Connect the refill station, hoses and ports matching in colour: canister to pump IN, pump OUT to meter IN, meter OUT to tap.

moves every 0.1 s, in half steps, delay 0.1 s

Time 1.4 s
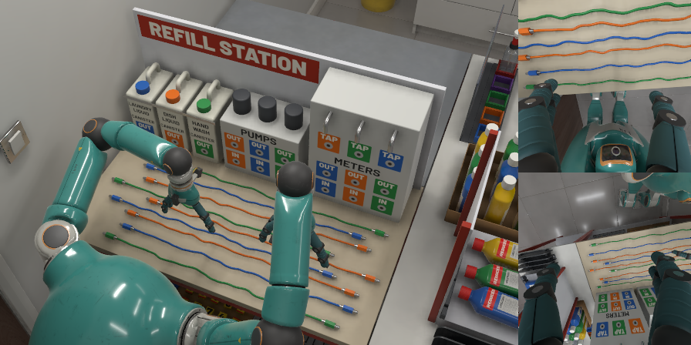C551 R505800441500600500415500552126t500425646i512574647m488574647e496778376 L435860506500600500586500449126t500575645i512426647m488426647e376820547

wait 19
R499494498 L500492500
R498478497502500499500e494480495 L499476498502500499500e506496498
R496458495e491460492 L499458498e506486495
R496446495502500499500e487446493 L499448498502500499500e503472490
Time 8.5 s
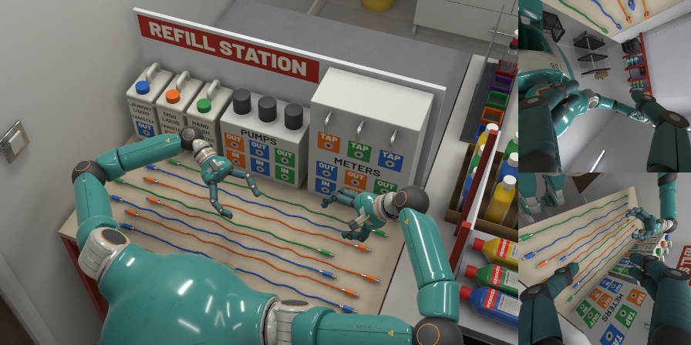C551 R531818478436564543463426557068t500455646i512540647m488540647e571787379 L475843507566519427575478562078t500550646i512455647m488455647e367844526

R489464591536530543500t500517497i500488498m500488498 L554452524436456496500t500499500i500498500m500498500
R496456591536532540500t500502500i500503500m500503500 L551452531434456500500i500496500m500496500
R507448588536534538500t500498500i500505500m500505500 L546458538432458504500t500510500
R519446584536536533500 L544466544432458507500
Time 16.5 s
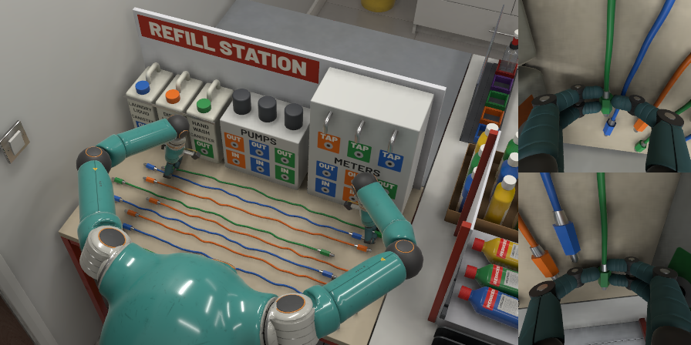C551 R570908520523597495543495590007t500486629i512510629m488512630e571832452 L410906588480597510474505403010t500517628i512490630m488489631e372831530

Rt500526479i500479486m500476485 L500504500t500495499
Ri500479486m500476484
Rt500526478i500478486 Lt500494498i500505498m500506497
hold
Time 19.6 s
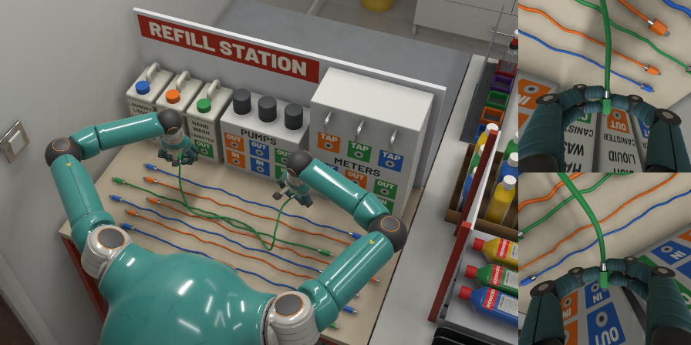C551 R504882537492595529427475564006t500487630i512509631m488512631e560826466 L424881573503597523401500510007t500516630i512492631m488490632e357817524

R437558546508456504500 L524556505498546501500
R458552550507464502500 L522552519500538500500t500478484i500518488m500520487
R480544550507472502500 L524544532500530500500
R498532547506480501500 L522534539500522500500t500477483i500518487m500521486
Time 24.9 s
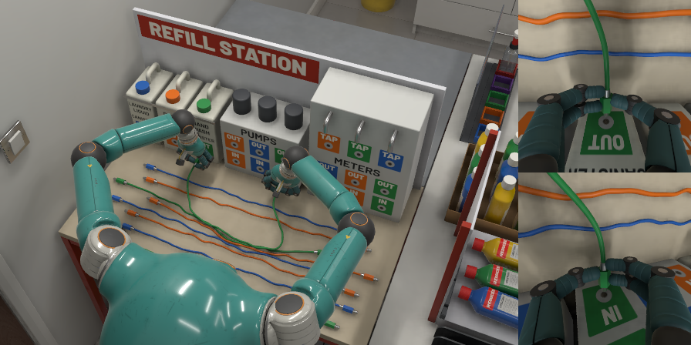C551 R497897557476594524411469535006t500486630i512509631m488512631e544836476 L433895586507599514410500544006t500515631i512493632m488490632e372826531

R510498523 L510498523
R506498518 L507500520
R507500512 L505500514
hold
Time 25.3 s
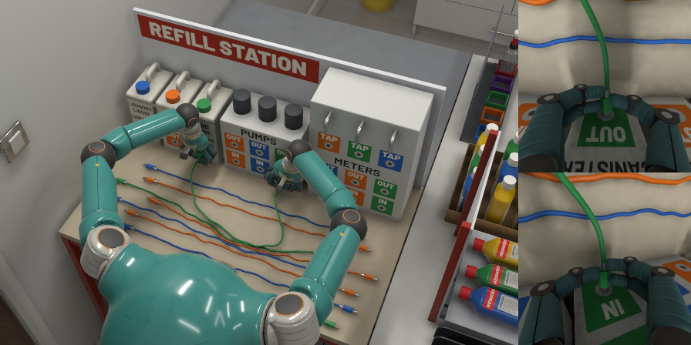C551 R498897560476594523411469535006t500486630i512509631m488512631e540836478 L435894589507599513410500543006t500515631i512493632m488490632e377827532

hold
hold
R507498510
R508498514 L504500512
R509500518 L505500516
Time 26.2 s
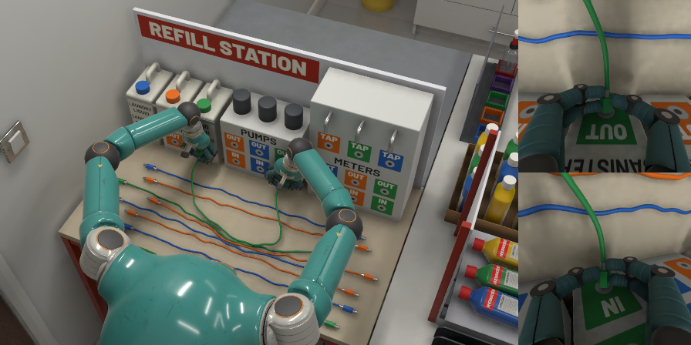C551 R499897561476595522411469535006t500486630i512509631m488512630e538836479 L435895591506599513410500543006t500515631i512493632m488490632e380828532

R515498526 L509498526
R516498528 L509498526
L509498526
hold
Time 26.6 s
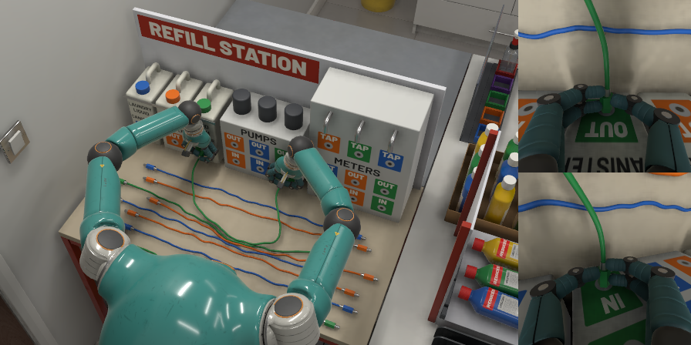C551 R499897562476594522411469535006t500486630i512509631m488512631e537836480 L436895592506599513410500543006t500515631i512493632m488490632e381828532

hold
R510502510 L506498511
R507502502 L502498503
R506502501 L501498502
R504502499 L500498500
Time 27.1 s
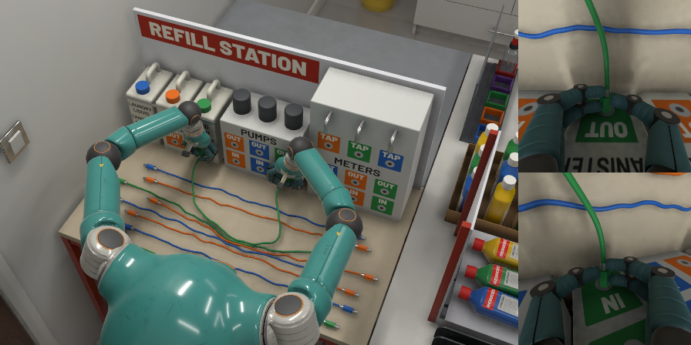C551 R499897562476594523412469535006t500486630i512509631m488512631e539836479 L436895592507599514410500543006t500515631i512493632m488490632e379828532

hold
hold
hold
R505502496 L502498499
Rt500527477i500477484m500475484 L500498497i500524482m500526481
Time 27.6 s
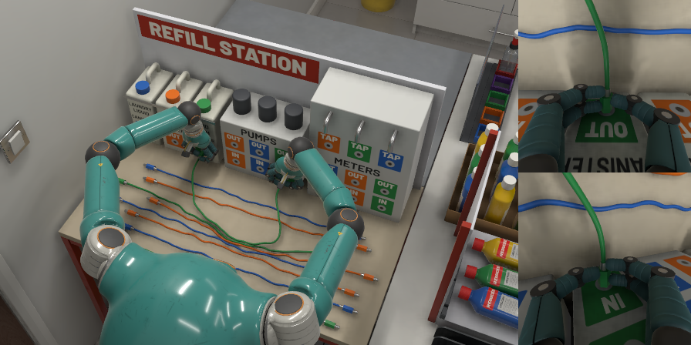C551 R499897562476594523411469535006t500487630i512509631m488512631e539836479 L436895592507599514410500543006t500515631i512493632m488490633e379828532

Rt500520485i500485489m500482489 Lt500478483i500516487m500519486
Rt500505494i500501496m500497496 Lt500493493i500499496m500502495
R503500498t500492500i500512500m500509500 L502498499t500507499i500486499m500489498
Rt500489501i500514500m500511500 Lt500510500i500484499m500487498
Rt500487502i500514501m500511500 L502496499t500511501i500484500m500487499
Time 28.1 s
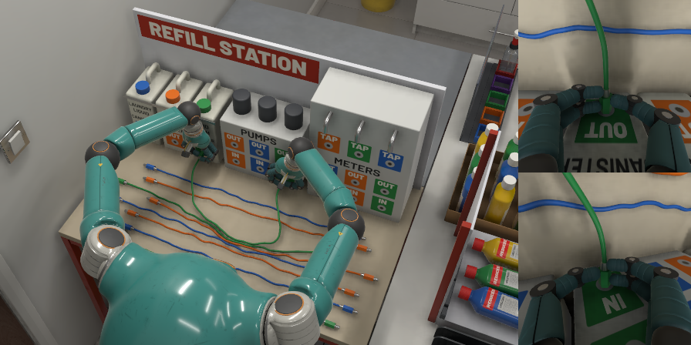C551 R500897562476594523411469535014t500484629i512514630m488516630e539836479 L436895592507599514410500543014t500517629i512486630m488486630e379828532

Rt500494500i500506500m500505500 Lt500506499i500493500m500494500
Rt500499499 Lt500501499i500499500
Ri500499500 Lt500499499
hold
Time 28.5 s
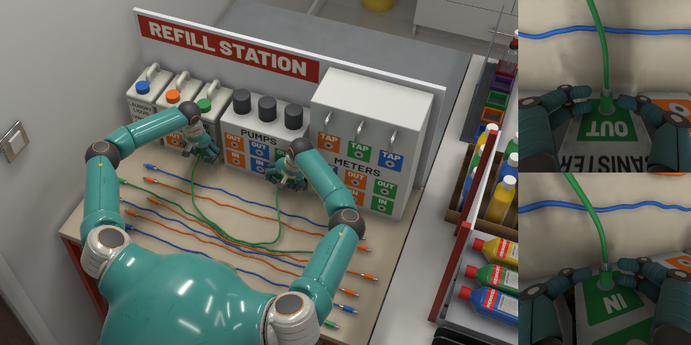C551 R500897562476594523412469535030t500476629i512523630m488523630e540836479 L436894591507599514410500543030t500524629i512477630m488477630e379828532

Lt500499500
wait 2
R502494496 L499494498
R502486493 L495486494
R501474482 L492472483
R497464467 L488462474
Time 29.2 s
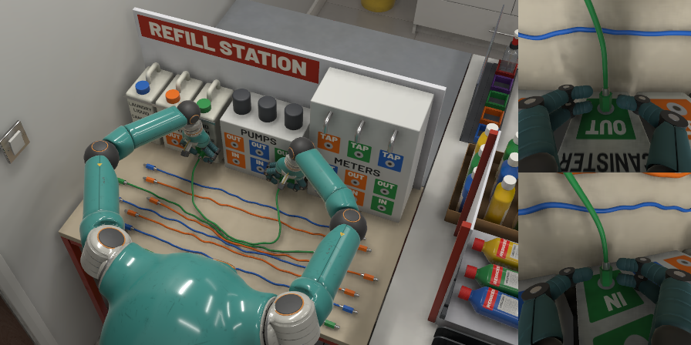C551 R500895561476594523412469535029t500476630i512523630m488523630e542835477 L435892590507599514410500543029t500524629i512477630m488477630e376826532

R498458448500502500500 L480456460500498500500
R500460437497508500500 L472458451500494500500
R511470439496518498500 L467468457500484500500
R526484445495528496500 L464480470502474499500
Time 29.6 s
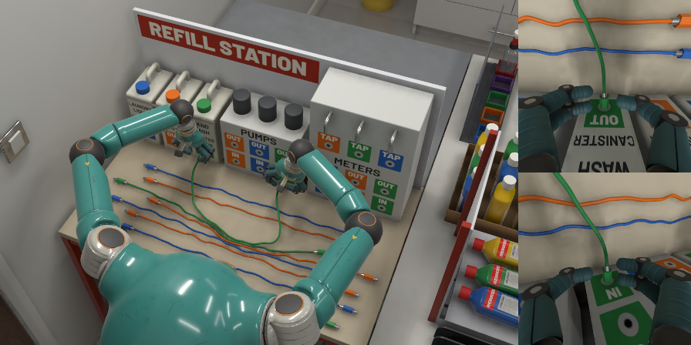C551 R500886549478595524413470539029t500476630i512523630m488523630e553831471 L430884582506599515408500540029t500524629i512477630m488477630e366821528

R542498456495540496500e540482470 L461496489503462500500
R552506463492548496500 L460506503503454500500
R558506468491552494500 L459512509503450500500
R561510468491552494500 L459512512504448499500e485494494
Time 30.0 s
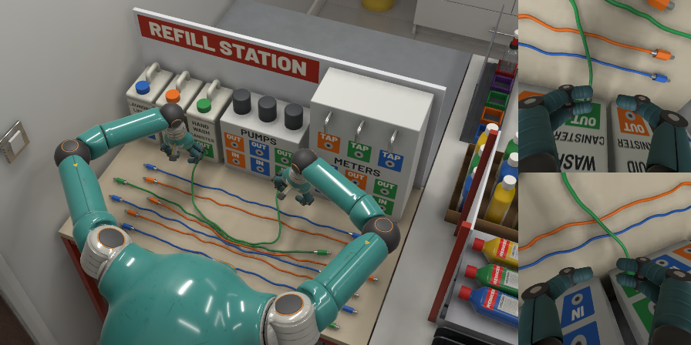C551 R510886540489596525428475565029t500476630i512523630m488523630e561828465 L422883580502598518401500512029t500524629i512477630m488477630e360820526

R561510468492552493500 L459512512504446499500
R561510468492552493500 L459510512504446499500
R560506469492552493500 L459510512503448500500
R560510469492552493500e515490481 L459512512503448500500
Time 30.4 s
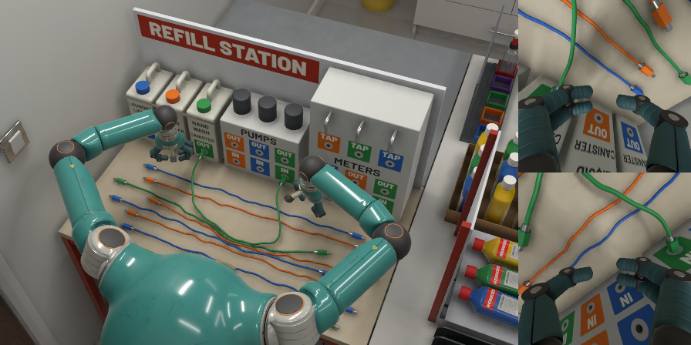C551 R522888533502598522454482587029t500476630i512523630m488523630e565828461 L414885582496598520403501476029t500524629i512477630m488477630e358819525

R561512468492552493500 L459512512504448499500
R561510468492552493500 L459512512504448499500
R561512468491552494500 L459514512504448499500
R560508469492552493500 L460510513504448499500
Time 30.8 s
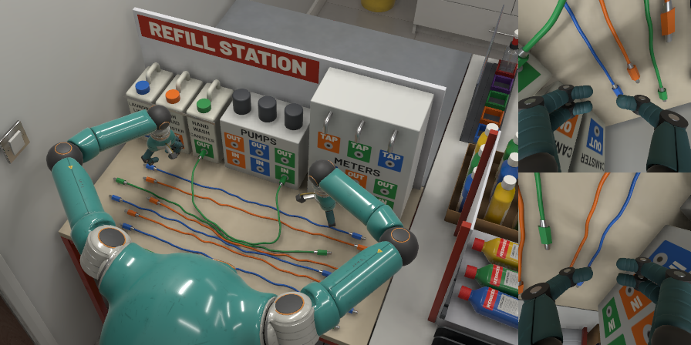C551 R535890526514598513490489599029t500476630i512523630m488523630e568826457 L404888584489598519419502441029t500524629i512477630m488477630e357820524

R558510471492550493500 L460512513503448500500
R557514472494548495500 L464516512503452500500
R547522479495538496500 L471522512503462500500
R536524488496528495500 L481526512503472500500
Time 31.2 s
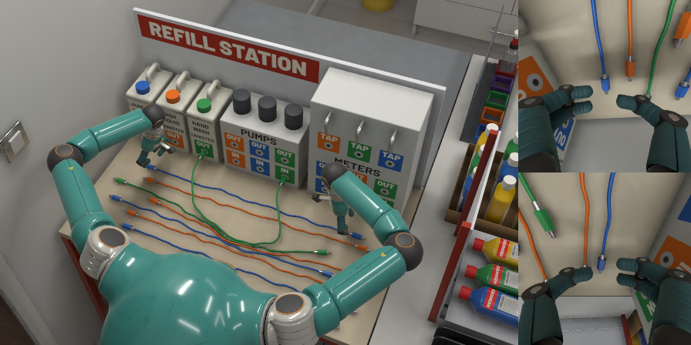C551 R548892519521598501527494596029t500476630i512523630m488523630e570827454 L396891587482597515447504415029t500524629i512477630m488477630e357822524

R519524495498516497500 L490526510503484500500
R508520501499506498500 L496520508
hold
R500502500500500500500 L501502502500500500500
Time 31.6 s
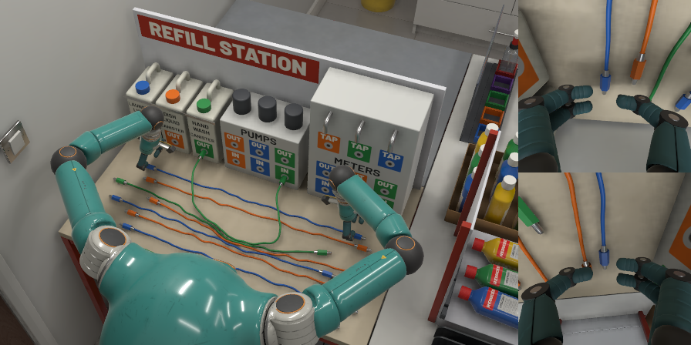C551 R553898518523597496540495591029t500476630i512523630m488523630e570830453 L393896590480597514460505409029t500524629i512477630m488477630e358825525

R500500500
L502500499
R500502500 L502502499e501494502
R498514501t500503498i500497499m500497499e498500504 L504518499500502500500t500497499i500503499m500503499e505500504
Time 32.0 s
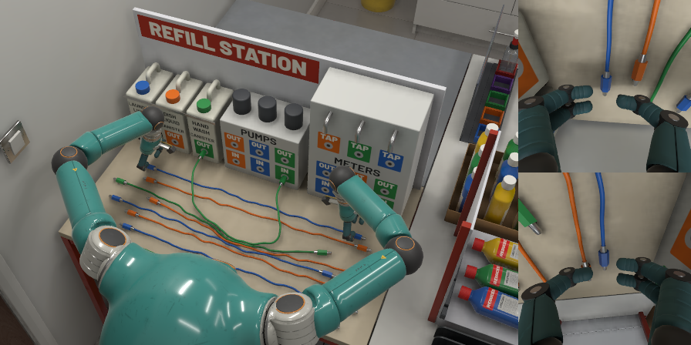C551 R553898518523597496540495591029t500476630i512523630m488523630e570830453 L393896590480597514460505409029t500524629i512477630m488477630e358825525

R498528501500502500500t500502500i500498500m500498500 L507532500t500498500i500502500m500502500
R500532503t500505498i500496499m500496499 L504536499500502500500t500495498i500504499m500504499
R501530502t500499501i500500501m500500501 L501528502t500501501i500500501m500499501
R501522502t500503499i500497499m500497499 L502520503t500497499i500503499m500503499
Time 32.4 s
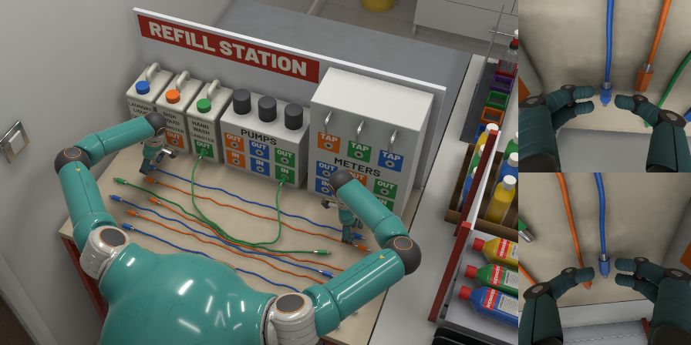C551 R553903518523597495541495591023t500479628i512520630m488520630e570831454 L394902590480597514459505409023t500520628i512480630m488480630e360827526

R500518500t500498501i500501501m500501501 L504516502t500502501i500499501m500499501
R501512504 L504514505
R503508510 L502510506t500498501i500503501m500503501
R504506512 L500508503t500495500i500505500m500505500
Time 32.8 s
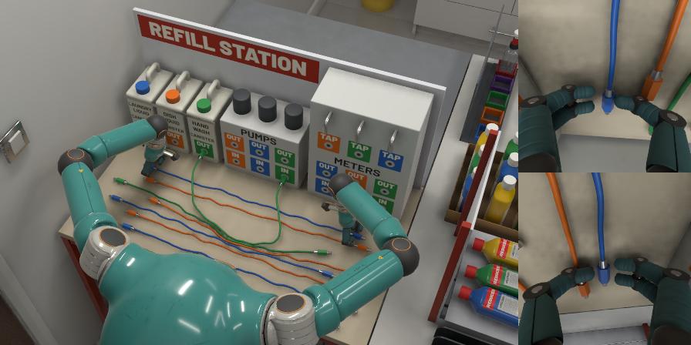C551 R554907519522597495541495591025t500478629i512520631m488521631e569834455 L395906591481597514459505409024t500521629i512480631m488480631e362829526

R504504509t500505500i500496500m500496500 L499506498t500495500m500505500
Ri500495500m500495500 L499502496t500496500i500505500m500505500
R500504500t500505500i500495500m500495500 L498502494i500505500m500505500
R498504497t500503500i500495500m500495500 Lt500498500m500505500
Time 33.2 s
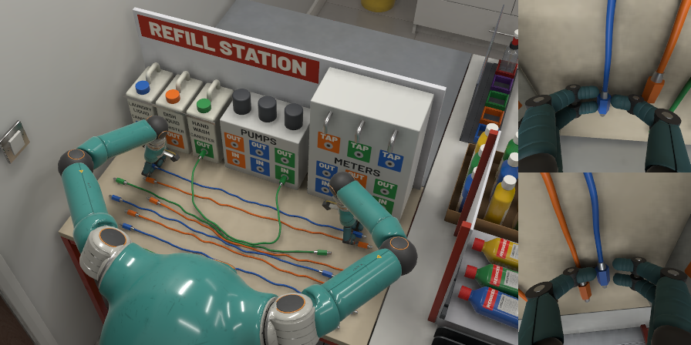C551 R554907520522597495541495591018t500482629i512517631m488517631e568834456 L395906590481597514459505409014t500516629i512486630m488485631e361829526

Rt500503501i500495500m500495500 Lt500502501i500504501m500499500
R500502497i500495500m500495500 Lt500501500i500500501m500501499
Rt500498501i500495500m500500499 Lt500490494i500507496m500509495
Ri500495500m500501499 Lt500480486i500515491m500517490
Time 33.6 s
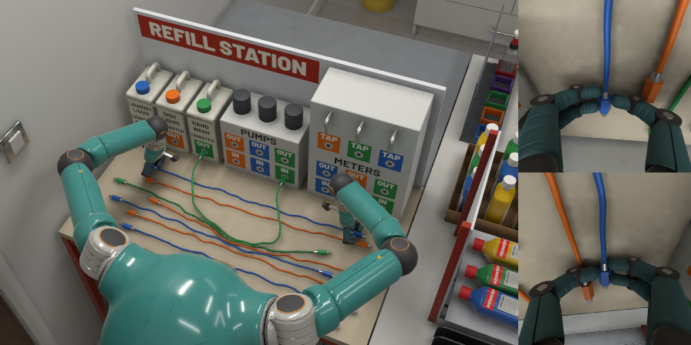C551 R554907520522597495541495591011t500484630i512512631m488514631e568834455 L395906590481597514458505409011t500516629i512489630m488487630e361829526

Rt500505497i500496497m500495497 Lt500475480i500520486m500522486
Rt500516490i500489492m500486493 Lt500475481i500521486m500523485
Rt500524482i500482486m500479487
R500502500t500526480i500480485m500477485 Li500521486
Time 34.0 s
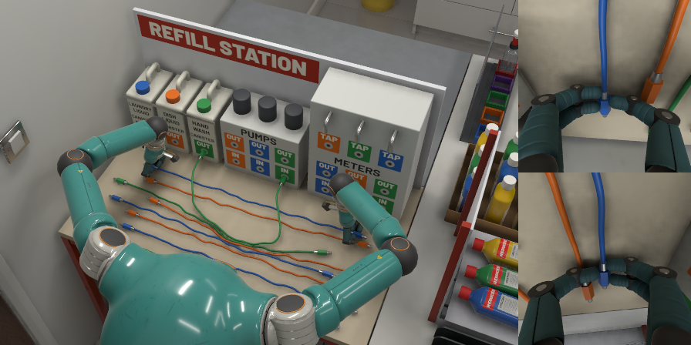C551 R554907520522597495541495591009t500485628i512509630m488513630e568834455 L395906590481597514458505409008t500514628i512490629m488487630e361829526

Ri500480486m500476485 Lt500475480i500522486m500524484
Ri500480486
Rt500526479i500479485m500475484
hold
